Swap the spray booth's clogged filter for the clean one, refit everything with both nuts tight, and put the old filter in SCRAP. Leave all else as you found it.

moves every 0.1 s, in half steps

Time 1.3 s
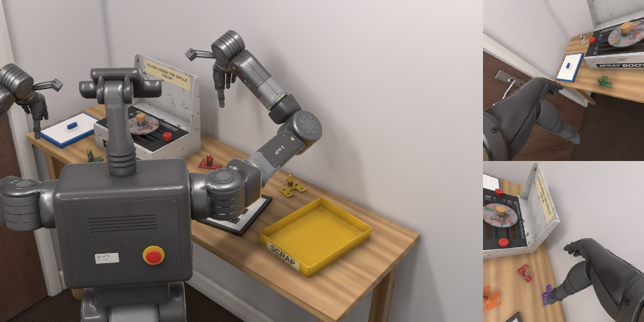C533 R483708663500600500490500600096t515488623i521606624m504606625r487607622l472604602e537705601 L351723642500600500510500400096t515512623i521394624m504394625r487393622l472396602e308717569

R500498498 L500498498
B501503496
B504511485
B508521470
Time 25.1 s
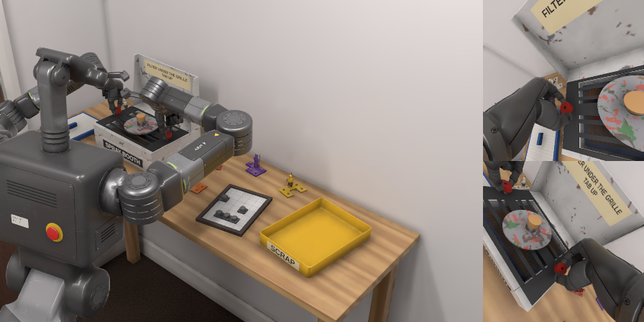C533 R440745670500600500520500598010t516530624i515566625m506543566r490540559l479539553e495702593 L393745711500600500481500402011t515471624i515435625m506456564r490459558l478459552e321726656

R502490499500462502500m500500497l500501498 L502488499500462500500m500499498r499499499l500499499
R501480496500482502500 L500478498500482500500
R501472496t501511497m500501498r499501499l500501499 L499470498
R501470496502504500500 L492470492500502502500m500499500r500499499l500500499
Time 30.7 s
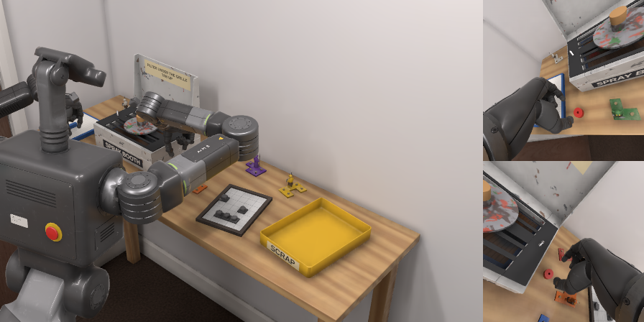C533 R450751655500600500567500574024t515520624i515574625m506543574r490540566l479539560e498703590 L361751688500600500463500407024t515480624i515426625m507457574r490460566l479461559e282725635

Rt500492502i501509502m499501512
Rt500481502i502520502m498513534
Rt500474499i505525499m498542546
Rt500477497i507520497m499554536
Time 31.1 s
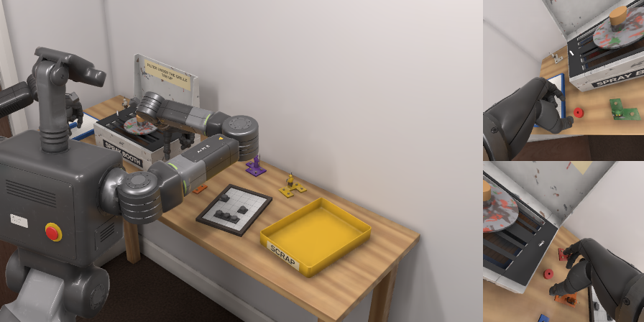C533 R450751655500600500567500574072t515497625i519598627m504570619r490540566l479539560e498703590 L361751688500600500463500407024t515480624i515426625m507457574r490460566l479461559e282725635

Ri506510497m502547514
Rm502525501
hold
hold
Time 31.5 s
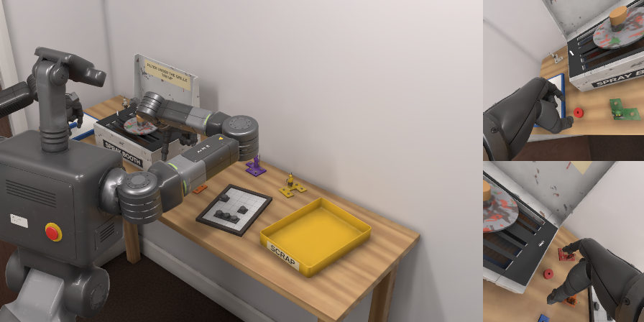C533 R450751655500600500567500574096t515488623i523601626m506605625r490540566l479539560e498703590 L361751688500600500463500407024t515480624i515426625m507457574r490460566l479461559e282725635

hold
R500476498t500508502i501500500m500496501 L499488518502504499500i500501500
R500454502t500514502i501494500m500490501 L498478541502506500500e511494513
R495428511t500515501i500492499m500488500 L496468565500508500500
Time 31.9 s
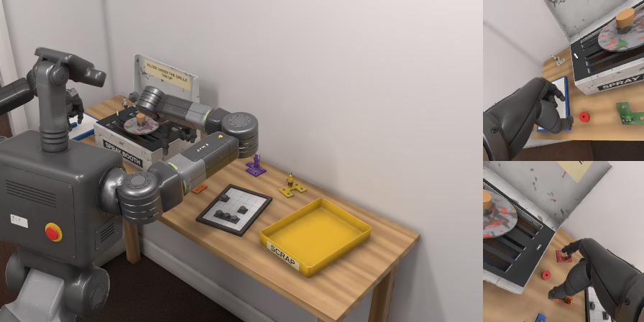C533 R449746655500600500567500574084t515498625i524596627m506598626r490540566l479539560e498701590 L361749694500600500460500408023t515480624i515427625m507457574r490460566l479461559e283724636

R486418523t500511500i500493499m501489500 L495460583500510500500
R466428543t500509499i500492499m501489499 L494456596500512500500
R445456560t500504500i500495500m500495500 L492456595500514500500
R433476570t500504500i500495500m500495500 L491456593502512499500
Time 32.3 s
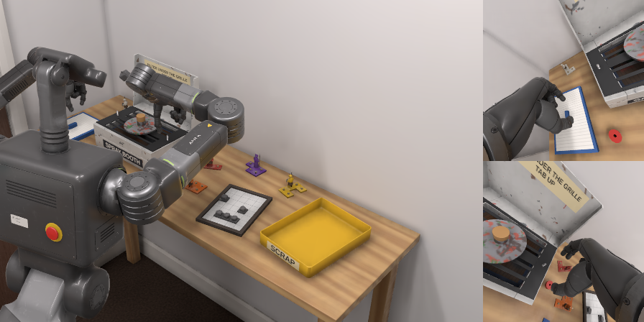C533 R441733666500600500567500574064t515508624i524587625m506587625r490540566l479539560e489693597 L359740714500600499452499412023t515480624i515427625m507457574r490460566l479461559e292724644

R428486572i500499500m500499500 L493460583502510499500
R428490572t500507500i500498500m500497500r500500499l500500499 L495468561502508500500
R428490572t500499500i500499500m500499500r500500501l501500500 L498476539502506500500
R431490567t500504500i500496500m500497500r500500499e399480532 L499486518
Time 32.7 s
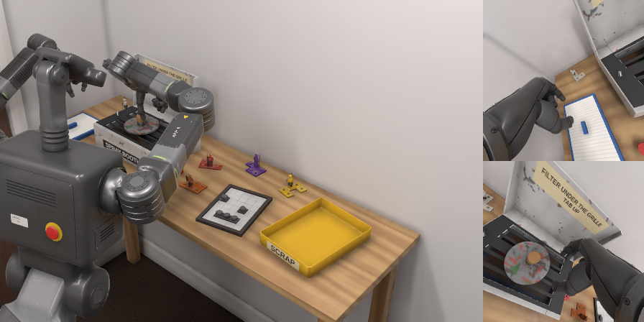C533 R426732681500600499567501574058t515512625i524585625m506585625r490540566l479539559e469692607 L358735726501600500447500415023t515480624i515427625m507457574r490460566l479461559e301721650

R437492560t500498500i500498500m500499500r500500501l500500501
R455492546
R472496530
R488496514
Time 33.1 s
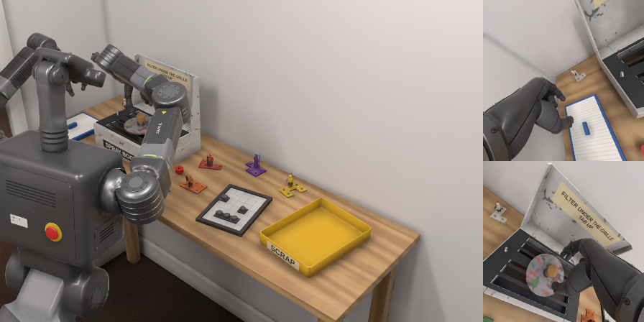C533 R417731691500600499567500574058t515511625i524583625m506584625r490540566l478539560e453690611 L358735726501600500448500415023t515480624i515427625m507457574r490460566l479461559e302721650

R498498501
hold
hold
hold
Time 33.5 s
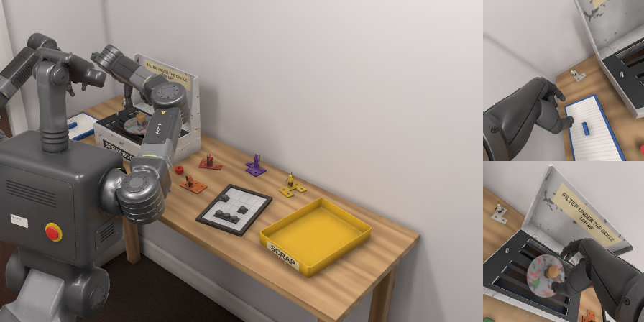C533 R417731691500600500567500574058t515511625i523583625m506584625r490540566l478539560e452690611 L358735726501600500448500415023t515480624i515427625m507457574r490460566l479461559e302721650

R500514498t500502500i500497500m500497500
R501530496t500504500i500495500m500495500
R501538496t500504500i500495500m500495500
R503534497t500504500i500495500m500495500
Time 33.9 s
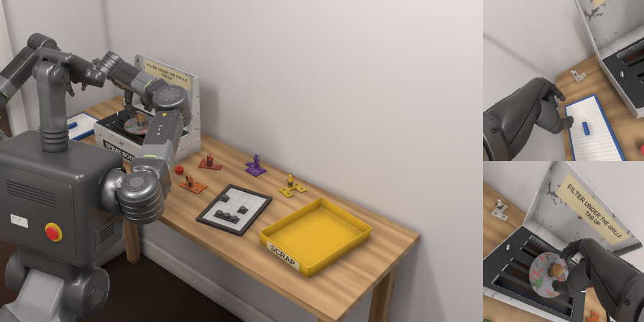C533 R416737691500600500567500574049t515514625i523578625m506579625r490540566l478539560e453692612 L358735726501600500448500415023t515480624i515427625m507457574r490460566l479461559e302721650

R501530496t500504500i500495500m500495500
R501524496t500504500i500495500m500495500
Rt500504500i500495500m500495500
Rt500504500i500495500m500495500
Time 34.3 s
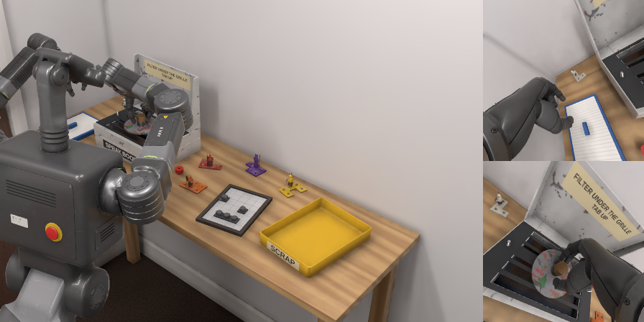C533 R416741691500600500567500574038t515519625i523572625m506572625r490540566l478539560e453695612 L358735726501600500448500415023t515480624i515427625m507457574r490460566l479461559e302721650

Rt500505500i500495500m500495500
R500498498t500505500i500495500m500495500
Rt500505500i500495500m500495500
Rt500505500i500495500m500495500
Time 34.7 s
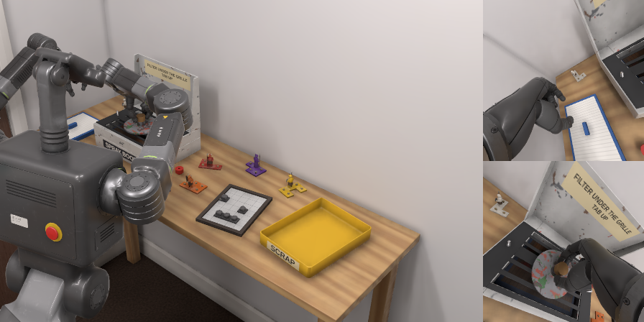C533 R416742691500600500567500574026t515525625i524566626m506566625r490540566l478539560e453695612 L358735726501600500448500415023t515480624i515427625m507457574r490460566l479461559e302721650

Rt500505500i500495500m500495500
Rt500501500i500499500m500499500
Rt500508498i499497499m500497498r500500499l501500499
R501498496t501514496i499494498m500494497r500500497l501500497
Rt501518495i499491497m500492497
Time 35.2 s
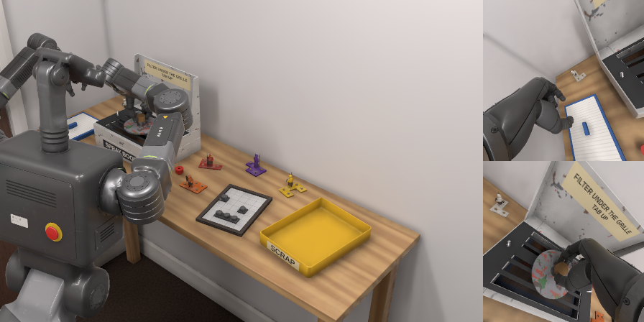C533 R416742691500600500567500574022t515527624i523564626m506565625r490540565l479539559e453695612 L358735726501600500448500415023t515480624i515427625m507457574r490460566l479461559e302721650

Rr500500497l501500497
R503496497t501517495i499490497m499490497r500500497l501500497
Rr500500497
Rr500500497l500500498
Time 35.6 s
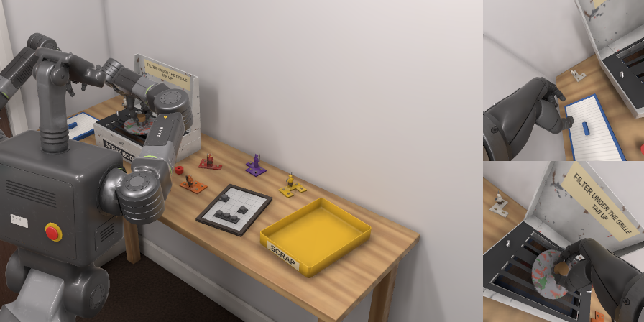C533 R417742691500600500567500574021t515527624i524563625m506564626r490540561l480539555e453695612 L358735726501600500448500415023t515480624i515427625m507457574r490460566l479461559e302721650

R501496496r500500497l500500498
hold
Rt502518495r500501498l500501498
R501492496
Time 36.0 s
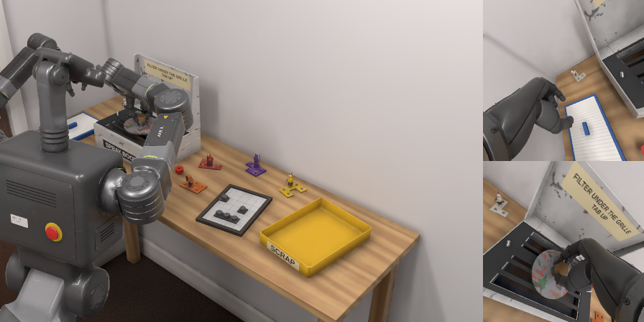C533 R417741691500600500567500574021t515527624i524563625m506564626r491540558l479539553e453695612 L358735726501600500448500415023t515480624i515427625m507457574r490460566l479461559e302721650

R501484496
R501474496r499501499l500501499
R501466496
R499464489500494500500
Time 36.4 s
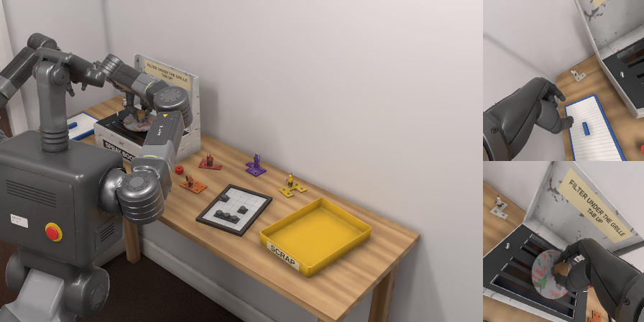C533 R417737691500600500567500574021t515527624i524563625m506564626r490541557l478541551e453693612 L358735726501600500448500415023t515480624i515427625m507457574r490460566l479461559e302721650

R496470474500482500500r500501499l500501499
R496482460500472500500
R494490451500466500500
R492496449500464500500
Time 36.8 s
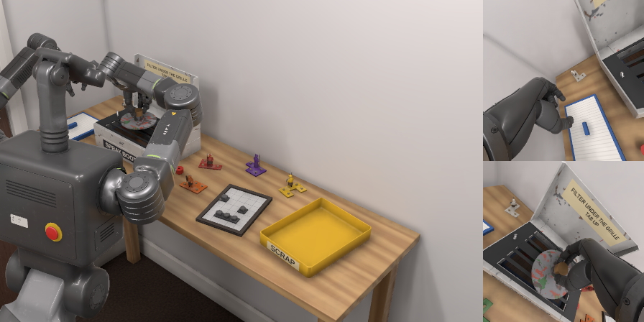C533 R415733684500600500553500585021t515527624i524563625m506564626r490542556l478542551e462690609 L358735726501600500448500415023t515480624i515427625m507457574r490460566l479461559e302721650

R491498448500464502500
R491498448500464502500
R491498446500462500500
R491498446500464500500
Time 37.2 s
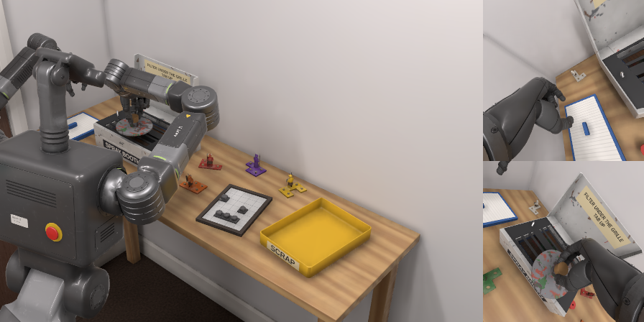C533 R413733673500600501528499596021t515527624i524563625m506564626r490542556l478542551e473690605 L358735726501600500448500415023t515480624i515427625m507457574r490460566l479461559e302721650

R491498448500464500500
R492498449500464502500
R492498449498464501500
R491500448498462500500
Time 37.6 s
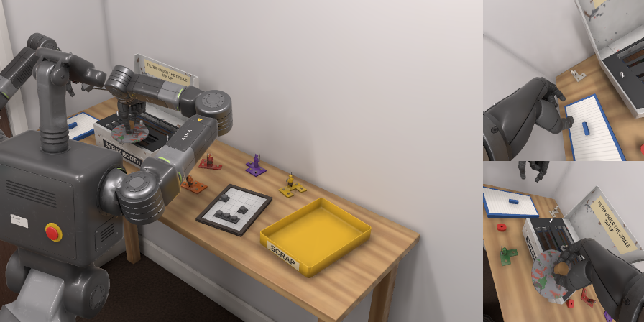C533 R412734663500600500502500600021t515527624i524563625m506564626r490542556l478542551e482691601 L358735726501600500448500415023t515480624i515427625m507457574r490460566l479461559e302721650

R491500448500462500500
R491498448500464500500
R492498449500464500500
R492500450500464500500
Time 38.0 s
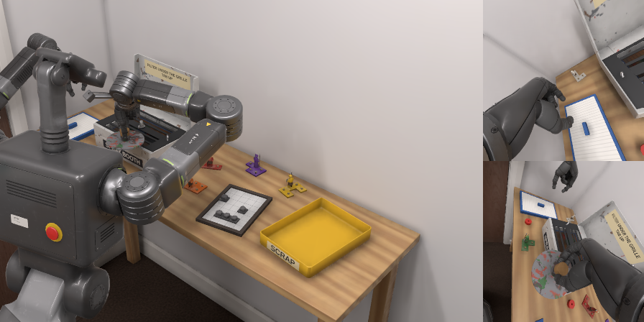C533 R410734654500600500479500598021t515527624i524563625m506564626r490542556l478542551e488693597 L358735726501600500448500415023t515480624i515427625m507457574r490460566l479461559e302721650

R493506455500464502500
R494514466498466501500
R497526479498468500500
R499544489500474500500
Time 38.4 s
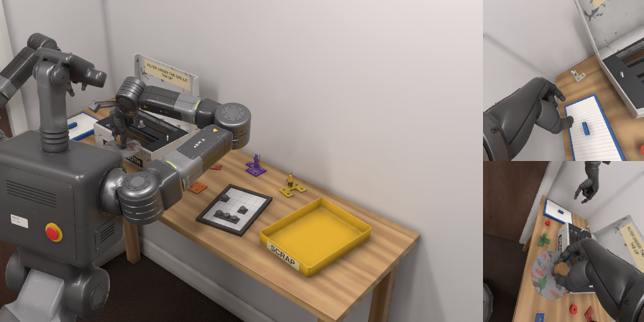C533 R408737646500600500452500588021t515527624i524563625m506564626r490542556l478542551e493697594 L358735726501600500448500415023t515480624i515427625m507457574r490460566l479461559e302721650

R501570494500484502500
R501584496500492502500
R501586496
R501574496
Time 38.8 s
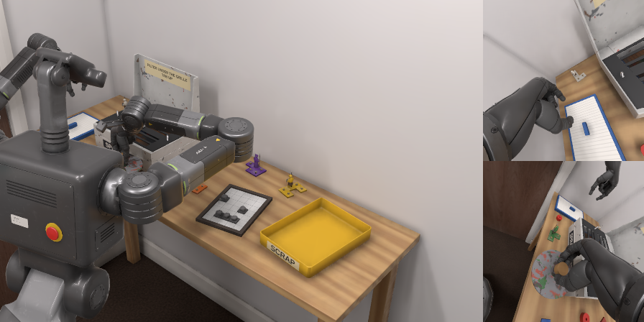C533 R408754645499600499445500584021t515527624i524563625m506564626r490542556l478542551e495708594 L358735726501600500448500415023t515480624i515427625m507457574r490460566l479461559e302721650

R500554498
R500534498
R500524498
R502516499
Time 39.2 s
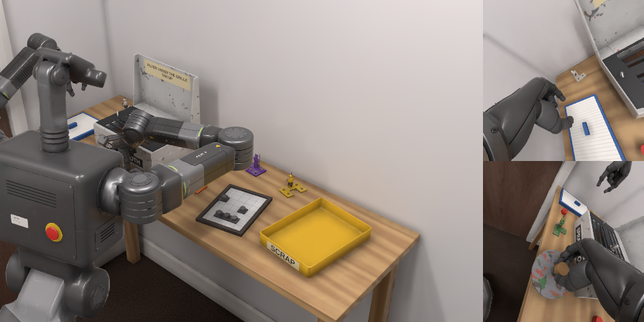C533 R408763645499600500445500584021t515527624i524563625m506564626r490542556l478542551e495713594 L358735726501600500448500415023t515480624i515427625m507457574r490460566l479461559e302721650

R502508499
hold
hold
hold
R501498496t501509498i499495499m500495498
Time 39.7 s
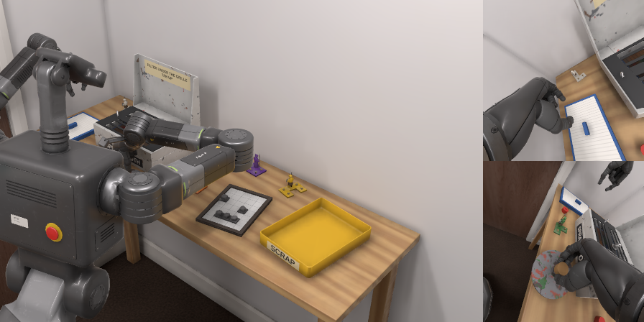C533 R408764645499600500445500584021t515527624i524563625m506564626r490542556l478542551e495714593 L358735726501600500448500415023t515480624i515427625m507457574r490460566l479461559e302721650

Rt500499500i500499500m500499500
Ri500501500m500501500
R500496498t500499500i500502500m500502500
Rt500499500i500503500m500503500
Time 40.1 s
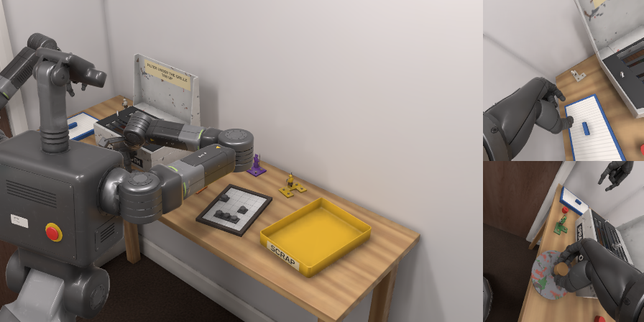C533 R408764645499600500445500584025t515525625i524564626m506565626r490542556l478542551e495714593 L358735726501600500448500415023t515480624i515427625m507457574r490460566l479461559e302721650

Rt500498500i500503500m500503500
Rt500493500i500508500m500509500r500500503l500499503
R500494498t500488500i500513500m500513500r500499504
R500478498t500487500i499514500m500514500r500497504l501498506
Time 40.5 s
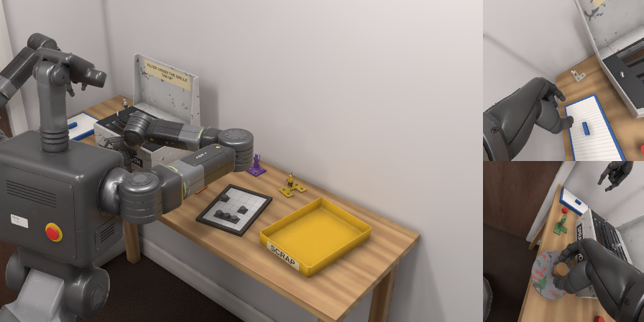C533 R408764645499600500445500584041t515518625i524574626m506575626r490542559l478541553e495714593 L358735726501600500448500415023t515480624i515427625m507457574r490460566l479461559e302721650

R500458498500502498500t500492500r500499505l500499503
R501442496500514498500r500500504
R501436496500526500500r500501503l500500502
R500432498500534500500i500501500r500500502
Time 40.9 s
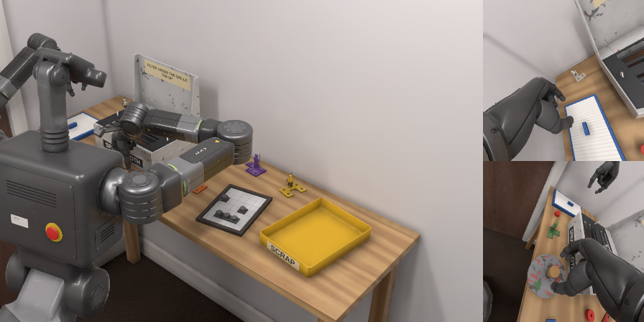C533 R408754645500600500454500589058t515510625i523583626m506584626r490540564l478540556e494708594 L358735726501600500448500415023t515480624i515427625m507457574r490460566l479461559e302721650

R500432498500538500500r500500502
R500436500500538500500l501500502
R502446507500534500500
R506462524500534500500
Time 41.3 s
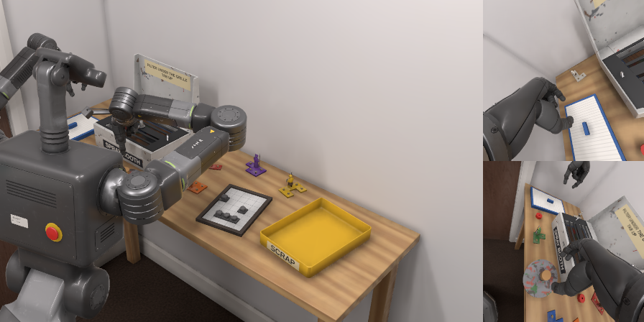C533 R408741646500600500478500598059t515510625i523583626m506584626r490540566l479539559e490699597 L358735726501600500448500415023t515480624i515427625m507457574r490460566l479461559e302721650

R510478542500538500500
R513490555500538500500 L500498498
R513496561500538498500
R512500565502540499500
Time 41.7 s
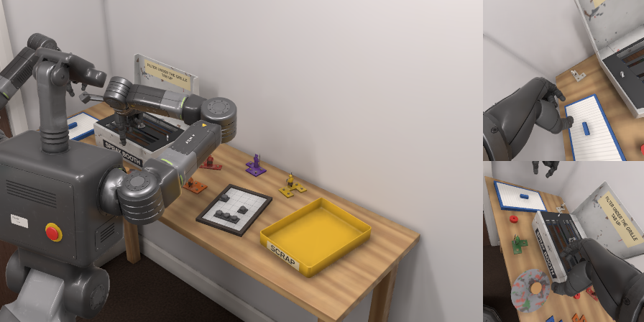C533 R410738657500600499506501600059t515510625i523583626m506584626r490540566l479540559e483695601 L358735726500600500448500415023t515480624i515427625m507457574r490460566l479461559e302721650

R512500565502540500500
R514500566502538500500
R514500566500538498500
R515500564500538498500
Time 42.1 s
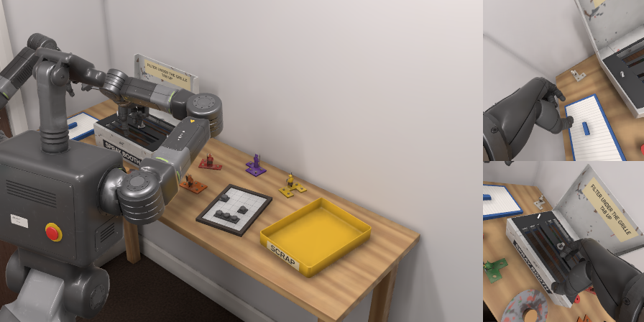C533 R413739671500600500533500594059t515510625i523583626m506584626r490540566l479540559e473695606 L358735726501600500448500415023t515480624i515427625m507457574r490460566l479461559e302721650

R515500564502540500500
R514500566502538500500
R513502563502538500500
R510500550502530500500
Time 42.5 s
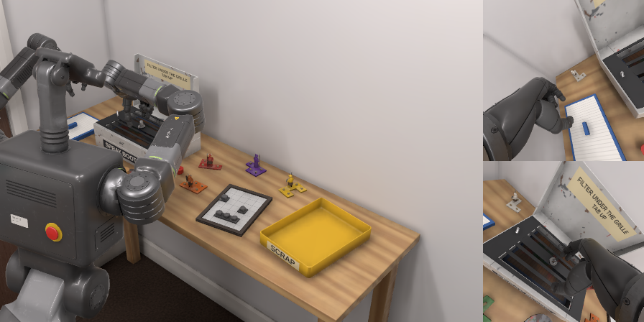C533 R416740685500600500558501581059t515510625i523583626m506584626r490540566l479540559e460695611 L358735726500600500448500415023t515480624i515427625m507457574r490460566l479461559e302721650

R508498535502522499500
R506498518500512498500
hold
hold
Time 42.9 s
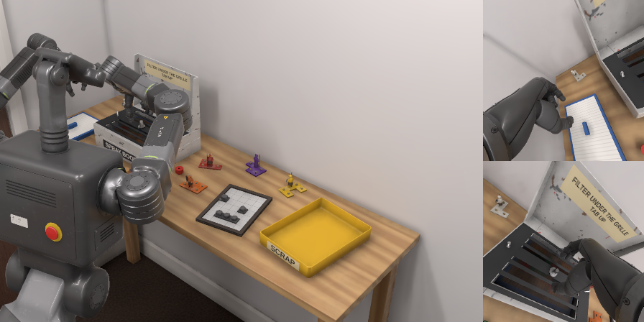C533 R416740691500600500567500575059t515510625i523583626m506584626r490540566l479540559e453695612 L358735726501600500448500415023t515480624i515427625m507457574r490460566l479461559e302721650

R503498497502500500500
hold
hold
hold
hold
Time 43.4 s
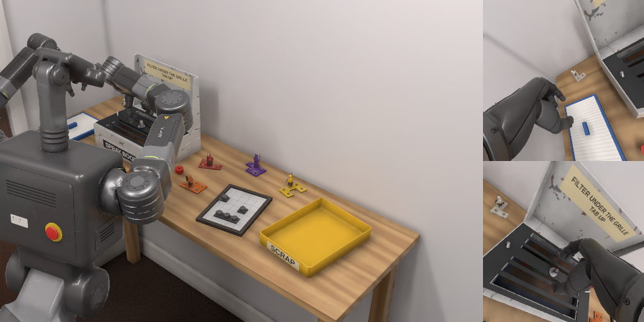C533 R417740691500600500567500575059t515510625i523583626m506584626r490540566l479540559e454696612 L358735726501600500448500415023t515480624i515427625m507457574r490460566l479461559e302721650

R501516496
R501534496
R500540498
R500532498
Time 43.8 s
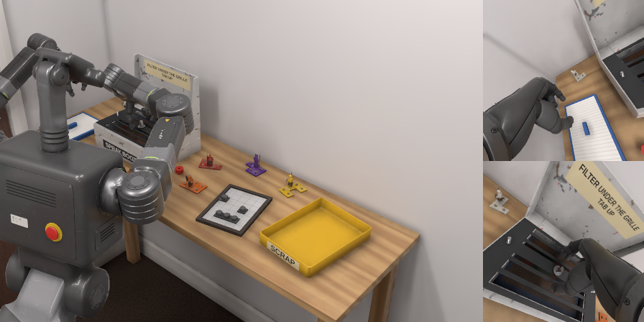C533 R417746691500600500567500575059t515510625i523583626m506584626r490540566l479540559e454698612 L358735726501600500448500415023t515480624i515427625m507457574r490460566l479461559e302721650

R499524496
R501518496
R500510498
hold
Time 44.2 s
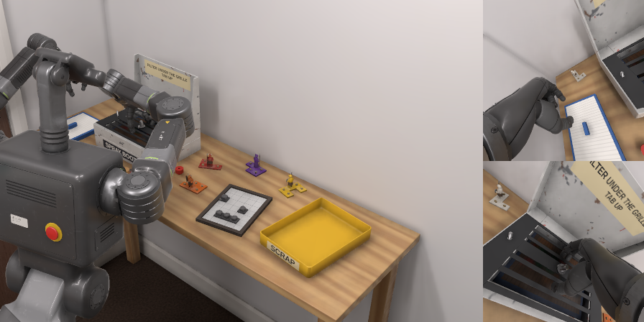C533 R416750691500600500567500575058t515510625i523583626m506583626r490540566l479540559e454701613 L358735726501600500448500415023t515480624i515427625m507457574r490460566l479461559e302721650

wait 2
Rm500501500
Rt500502500i500498500m500497500
Rt500504500i500495500m500495500
R501500496m500499500
R501500496t500502500i500499500m500498500
Rt501511499i500496500m500494499r500500498l500500499
Rt501519498i499492499m500490498r500500497l500500497
Rt501521497i499490499m500489497r500500497
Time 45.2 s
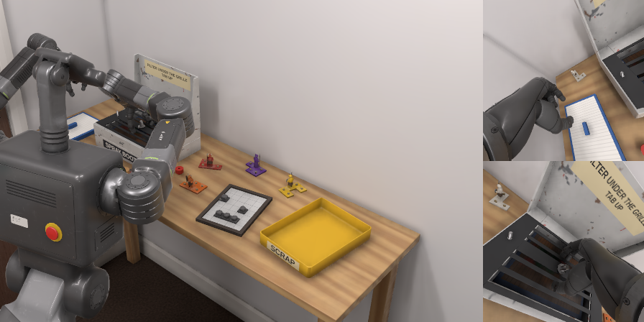C533 R416750691500600500567500575054t515512625i524581626m506581626r490540564l479540558e454701613 L358735726501600500448500415023t515480624i515427625m507457574r490460566l479461559e302721650

Rt501522496i499488498m500487497r500500497l501500498
Rt501522496r500500497l501501498
R499494498r500500497l501501498
R498490500r500500497l500500498
